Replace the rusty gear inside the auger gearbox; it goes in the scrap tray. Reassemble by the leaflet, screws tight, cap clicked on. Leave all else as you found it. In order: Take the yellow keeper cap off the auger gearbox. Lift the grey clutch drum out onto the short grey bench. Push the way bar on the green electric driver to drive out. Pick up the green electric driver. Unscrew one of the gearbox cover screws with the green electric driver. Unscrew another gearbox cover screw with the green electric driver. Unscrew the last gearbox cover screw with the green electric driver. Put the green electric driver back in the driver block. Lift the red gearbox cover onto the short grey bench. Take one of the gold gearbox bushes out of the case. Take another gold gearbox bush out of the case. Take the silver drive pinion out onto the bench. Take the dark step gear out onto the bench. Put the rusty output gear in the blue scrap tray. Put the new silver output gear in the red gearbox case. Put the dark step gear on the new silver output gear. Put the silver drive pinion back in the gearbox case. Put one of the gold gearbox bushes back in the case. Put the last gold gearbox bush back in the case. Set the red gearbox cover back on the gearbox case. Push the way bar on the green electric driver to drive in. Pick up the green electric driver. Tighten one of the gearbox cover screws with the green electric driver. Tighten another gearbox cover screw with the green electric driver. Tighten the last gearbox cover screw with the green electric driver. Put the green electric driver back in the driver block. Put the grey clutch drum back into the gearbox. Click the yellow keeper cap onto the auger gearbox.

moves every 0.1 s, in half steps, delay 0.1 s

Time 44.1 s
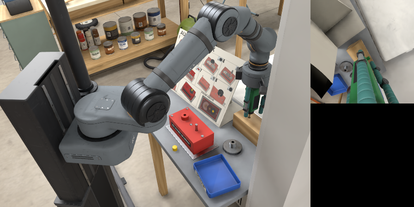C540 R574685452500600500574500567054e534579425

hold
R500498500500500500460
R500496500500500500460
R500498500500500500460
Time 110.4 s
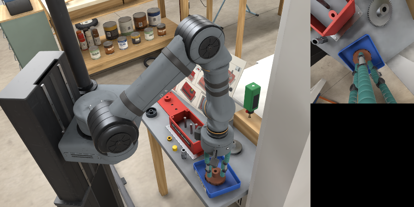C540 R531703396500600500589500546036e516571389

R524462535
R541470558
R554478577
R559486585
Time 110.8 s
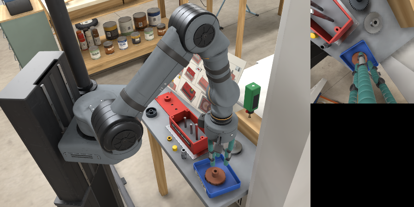C540 R536693403500600500589500546036e514566392

R559494585
R556502579
R550512569
R533522546
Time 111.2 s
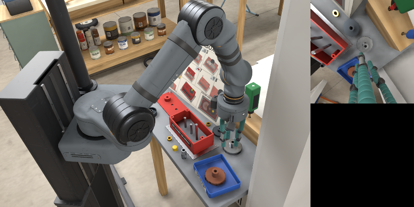C540 R548691421500600500589500546036e521569404

R515528523
R504520508
R502510502
hold
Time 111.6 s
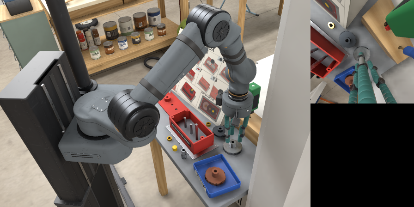C540 R553696428500600500589500546036e525574410

hold
hold
R500520502
R502538502
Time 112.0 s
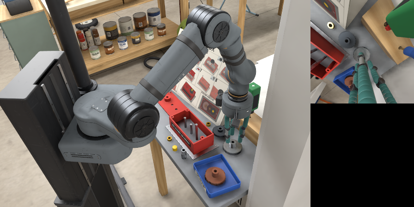C540 R553697428500600500589500546036e525574410

R502540502
R502530500
R500516498
hold
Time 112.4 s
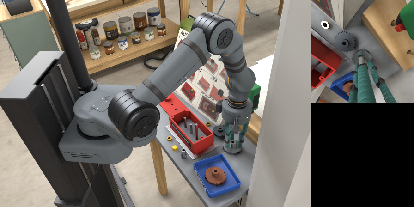C540 R553705428500600500589500546036e528580412

hold
hold
R498500500500500500464
hold
hold
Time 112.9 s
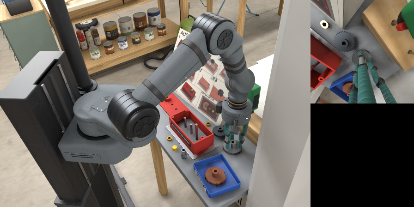C540 R553705428500600500589500546034e528581411

hold
hold
hold
hold
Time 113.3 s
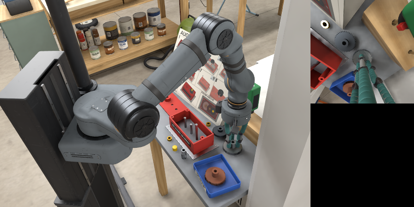C540 R553705428500600500589500546023e528581411

hold
R502482502
R502462502
R500440504
R492428508
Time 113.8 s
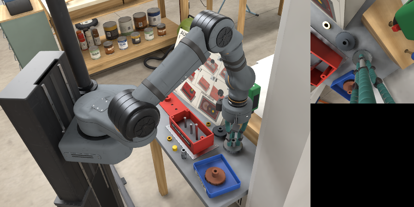C540 R553701428500600500589500546022e527578411

R480434529e466462504
R467448552
R452460567
R440468571
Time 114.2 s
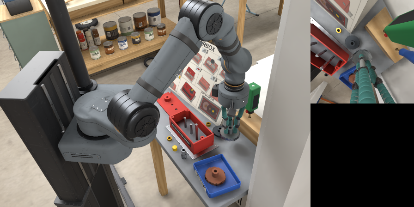C540 R549688434500600500589500546022e520569412

R430474566
R423476560
R417478551
R412480543
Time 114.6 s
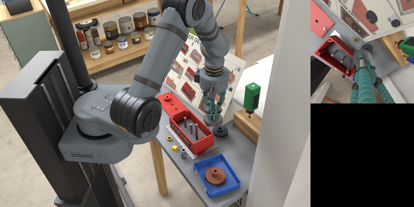C540 R534682449501600500589499546022e510563420

R410488535
R413498525
R435510514
R462518506
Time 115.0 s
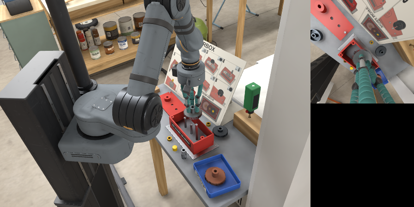C540 R515680456501600500589499546022e499560424

R482516503
R494508500
R498500500500500500500
hold
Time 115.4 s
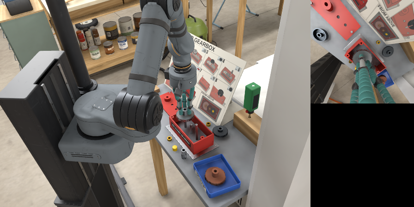C540 R509684457500600500589500546022e497561427

hold
hold
R500504498500496500500
R500510498500494500500
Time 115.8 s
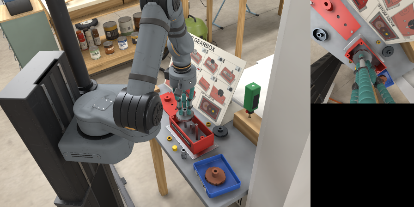C540 R509684457500600500589500546022e497561427

R500512498500494500500
R500510500
R500506500
hold
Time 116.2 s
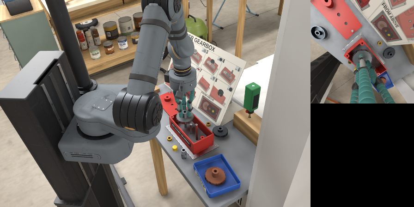C540 R509687457500600500587500549022e497563429

hold
hold
R500516500
R500536500
R500546500
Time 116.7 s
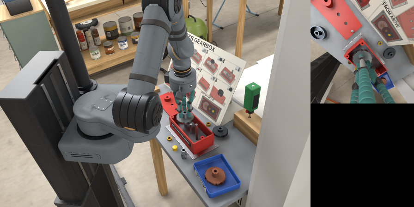C540 R509688457500600500587500549022e498564430

R500544500e507538518
R500534500e505528510
R500520500e505522510
R500508500e502506504
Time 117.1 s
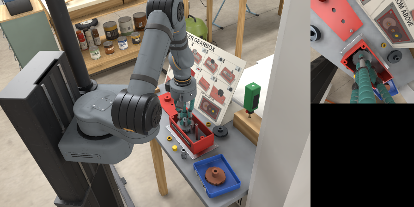C540 R509698457500600500587500549022e499572434

Re500502500
hold
hold
R500500500500500500513
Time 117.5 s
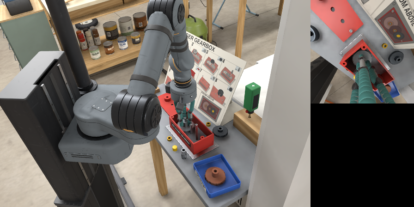C540 R509700457500600500587500549022e500573434

R500498500
R500496500
R500490498
R500472498
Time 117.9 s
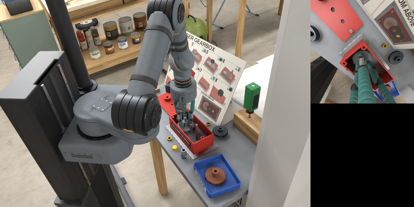C540 R509699457500600500587500549030e500572434

R502452500
R510444497
R522448493498502500500
R549470485
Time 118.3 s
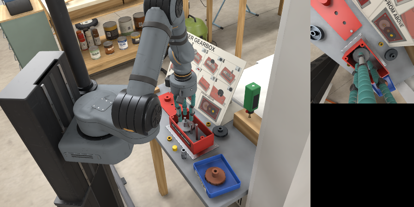C540 R510690457500600501587500549036e498566429

R575492480500502500500
R593508473
R603514470500504500500
R599522473
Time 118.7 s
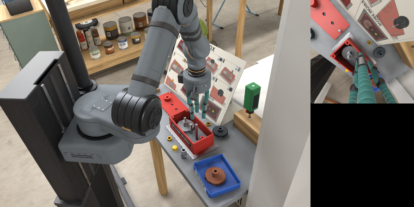C540 R525687453500600500588500548036e506565425

R587528475
R557536483500502498500
R528536492
R510526499
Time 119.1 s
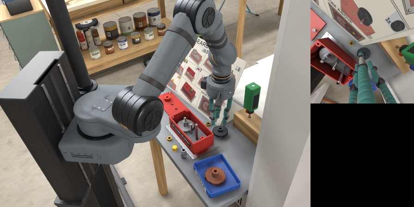C540 R543693448499600500589501546036e519572422

R504512500
R502504500
hold
hold
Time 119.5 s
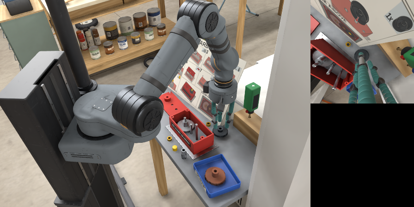C540 R544696447500600500589500546036e520575423

hold
R498518502
R500532502
R502534502
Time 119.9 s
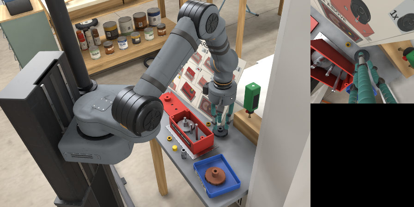C540 R544699447500600500589500546036e521576424

R500524500
R498512498
hold
R500500500
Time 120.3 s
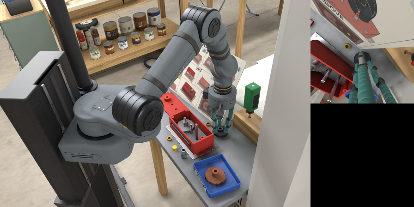C540 R544703448500600500589500546036e522580425

hold
R502500500498500500464
R500500500
hold
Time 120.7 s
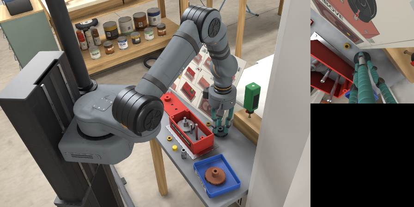C540 R544703447500600500589500546034e522580426

hold
hold
hold
hold
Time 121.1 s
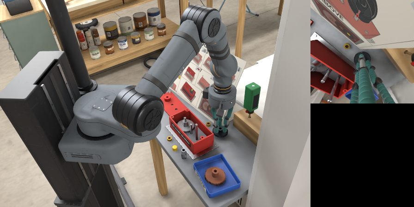C540 R544703448500600500589500546021e522580426

hold
R500482500
R500462500
R502440502
R500424500
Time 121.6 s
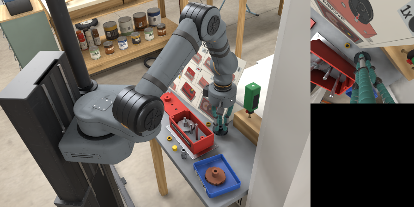C540 R544700448500600500589500546021e521577425

R494422500
R484428501
R460436500e457458478
R436444502500500500500
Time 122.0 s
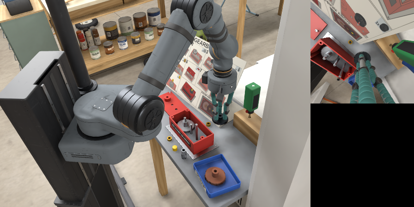C540 R543684448500600500589500546021e515566420

R418452499
R412460499
R416472501
R428486500
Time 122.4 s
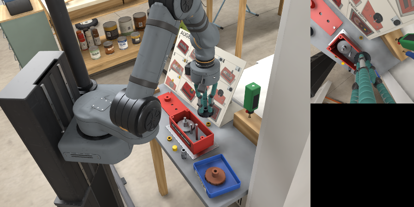C540 R526673447501600500589499546021e502556415

R450512501
R470538500
R488548501
R496544500
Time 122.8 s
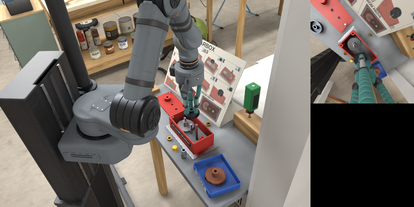C540 R515675447501600500589500546021e497555416

R500528500
R500512500
R500504498
hold
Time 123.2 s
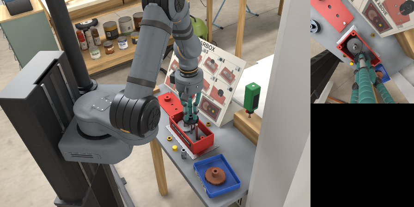C540 R514682447500600500589500546021e499559420

R500498500
hold
hold
R500504500500502500500
R500512500
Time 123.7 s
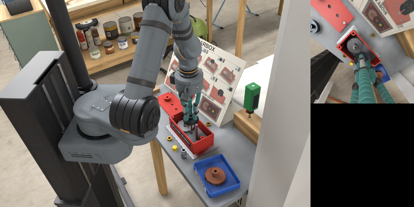C540 R514682447500600500589500546021e499559420

R500514500500502500500
R500512500
hold
hold
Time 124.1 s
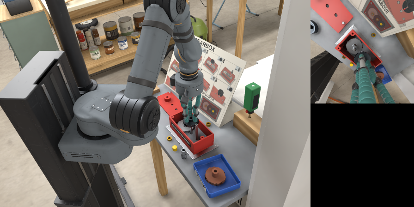C540 R514685447500600500589500545021e500561422

hold
R500518500
R500538500
R500546500
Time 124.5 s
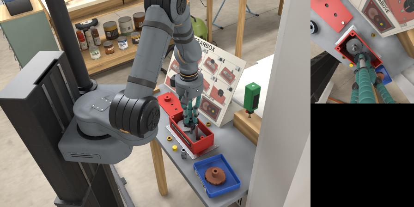C540 R514687447500600500589500545021e500562423

R500544500
R498536500
R498524502
R500510500
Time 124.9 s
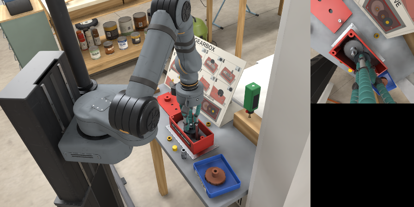C540 R514696447500600499589500545021e503569427

hold
R500500500
hold
R500502500500500500513
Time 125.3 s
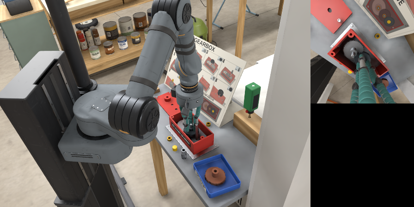C540 R514698447500600500589500545021e503570428

R500500500
R500498500
R500496500
R500490500
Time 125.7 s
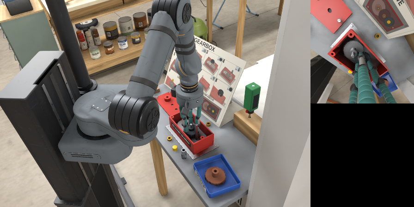C540 R514698447500600500589500545034e503570428

R500470500
R500448500e482464471
R498432496e478454461
R495426490e473450453
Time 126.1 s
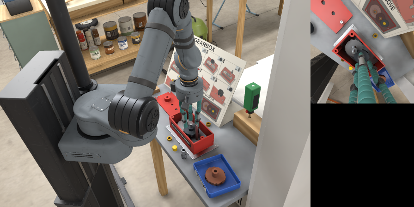C540 R514690447500600500589500545034e501565424

R490448472e477460455
R481478451
R470504424
R465518406500498502500
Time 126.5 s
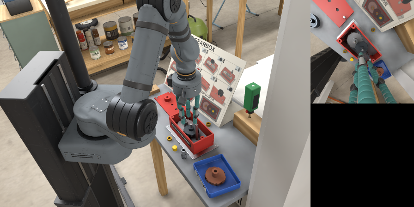C540 R511681439500600500589499545034e496557415

R465532410
R472542427e497522478
R484548459498500500500e502532498
R493546484e513536517
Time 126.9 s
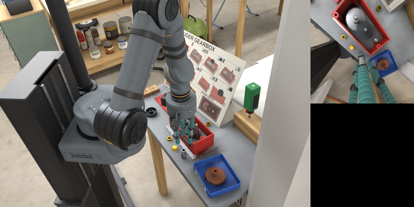C540 R505688422500600500589500546034e494558407

R498532498e511526515
R500516500
hold
hold
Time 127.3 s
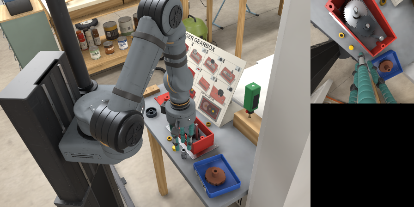C540 R504694421500600500589500546034e496563410

hold
hold
R502522500500500500495
R502542500
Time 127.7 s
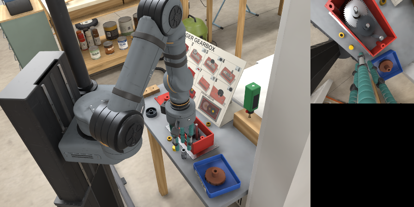C540 R504695421500600500589500546034e496563410

R500542500
R500530502
R500516500
hold
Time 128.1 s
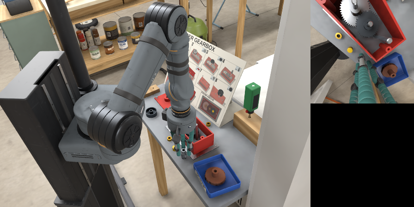C540 R505703421500600500589500546029e499571414

hold
R500500500
hold
hold
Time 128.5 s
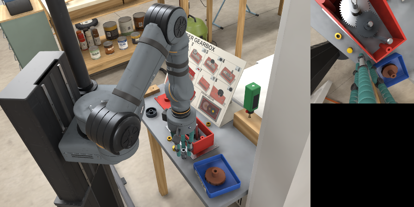C540 R505703421500600500589500546029e499571413

R500500500500500500470
hold
hold
hold
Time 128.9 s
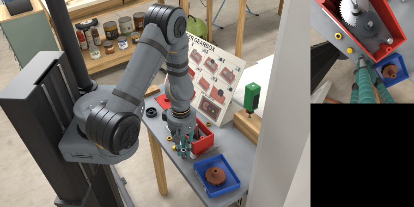C540 R505703421500600500589500546020e499571413

hold
hold
hold
hold
R500482500
